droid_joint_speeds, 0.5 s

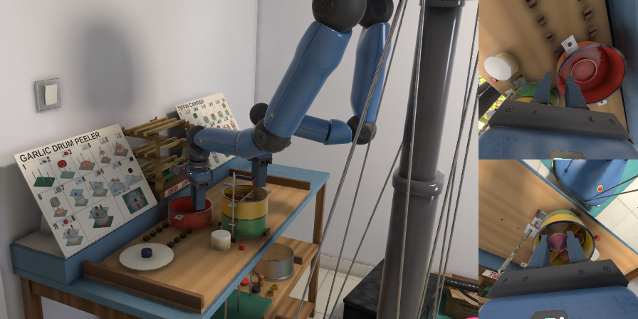R joints -25 -6 110 0 -104 -20, 369 -84 954, 0 0 -100, -70 71 0, 34. L joints -22 23 61 0 -83 -106, 530 34 886, 0 0 -100, 78 -62 0, 30. Torso joints 834. Base. Camera -168 1253 1480, 40 -87 -30, -91 -42 3

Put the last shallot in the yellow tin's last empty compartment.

[-0.01, 0.01, -0.02, 0.01, 0.01, -0.01, 1.00, 0.00, 0.00, 0.00, 0.00, 0.00, 0.00, 0.68, 0.000, 0.000, 0.000, 0.000]
